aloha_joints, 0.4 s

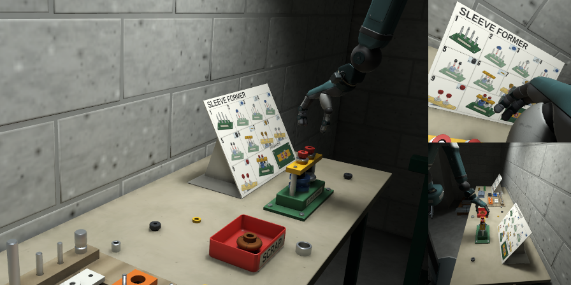R joints 26 24 141 -22 13, 448 -168 225, 8 11 -99, 80 -60 0, 62, tips 14 8 124, 24 86 125, 6 85 125. Torso joints 843. Base. Camera 268 1162 555, 32 -90 -29, -93 -35 6
[0.461, 0.420, 2.453, -0.391, 0.230, 0.65, 0.014, 0.008, 0.124, 0.024, 0.086, 0.125, 0.006, 0.085, 0.125, 0.843, 0.000, 0.000, 0.000]

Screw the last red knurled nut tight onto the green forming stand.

[0.447, 0.203, 2.434, -0.136, 0.067, 0.66, 0.014, 0.008, 0.124, 0.024, 0.086, 0.125, 0.006, 0.085, 0.125, 0.843, 0.000, 0.000, 0.000]
